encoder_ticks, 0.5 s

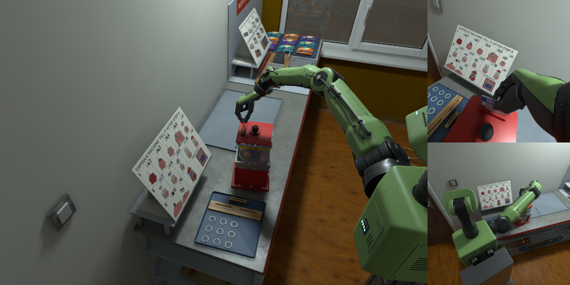R joints -50 107 46 53 123, 437 -645 369, 0 28 -96, 99 -11 -4, 0, tips 15 40 125, 24 55 125, 6 55 125, -10 43 56. Torso joints 872. Base. Camera 447 433 1210, 9 -73 -67, -99 -10 -2
1478,3265,2574,2653,3442,0,15,40,125,24,55,125,6,55,125,-10,43,56,872,0,0,2048

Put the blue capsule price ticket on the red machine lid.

1477,3262,2570,2653,3439,0,16,52,121,23,49,123,5,47,122,-10,42,57,872,0,0,2048
